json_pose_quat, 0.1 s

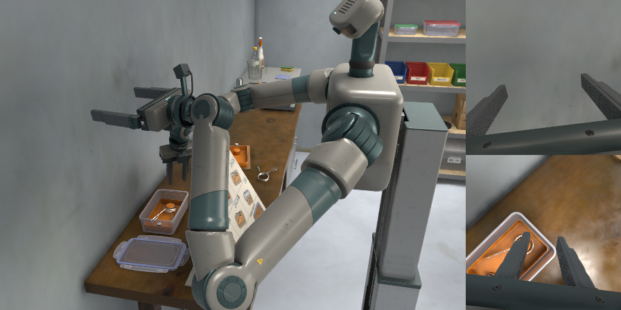R 669 -160 125, 19 -23 -95, -78 -63 -1, 46. L 605 307 593, 95 -31 -8, -30 -95 10, 128. Base. Camera 141 1137 907, 21 -87 -44, -97 -22 -2
{"right": {"position": [0.669, -0.160, 0.125], "rotation": [0.063, 0.891, -0.427, 0.139], "gripper": 0.046}, "left": {"position": [0.605, 0.307, 0.593], "rotation": [0.139, 0.729, -0.080, 0.665], "gripper": 0.128}, "base": [0.000, 0.000, 0.000]}

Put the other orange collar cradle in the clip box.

{"right": {"position": [0.638, -0.221, 0.149], "rotation": [0.057, 0.917, -0.367, 0.147]}, "left": {"position": [0.605, 0.306, 0.593], "rotation": [0.138, 0.729, -0.080, 0.665]}}
